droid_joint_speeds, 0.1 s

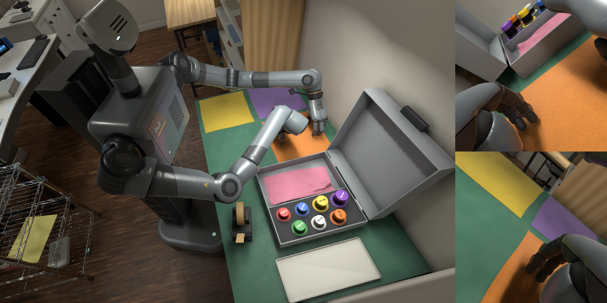R joints 57 0 -56 69 76 -71 -50, 470 221 780, 0 1 -100, -40 92 1, 55, tips 16 11 124, 27 83 124, 6 83 125, -13 40 67. L joints 29 41 -14 81 76 -78 -54, 616 285 783, 1 -1 -100, -40 91 -1, 55, tips 16 -11 124, 27 -83 125, 6 -83 125, -13 -40 66. Torso joints 591. Base. Camera 476 -449 1599, -22 55 -80, 97 19 -13

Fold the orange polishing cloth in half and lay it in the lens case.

[-0.02, -0.02, -0.02, -0.03, -0.01, 0.03, -0.02, 0.42, 0.000, 0.000, 0.000, 0.000, 0.000, 0.000, 0.000, 0.000, 0.000, 0.000, 0.000, 0.000, -0.01, -0.02, -0.01, -0.03, -0.01, 0.03, -0.03, 0.42, 0.000, 0.000, 0.000, 0.000, 0.000, 0.000, 0.000, 0.000, 0.000, 0.000, 0.000, 0.000, 0.000, 0.000, 0.000, 0.00]
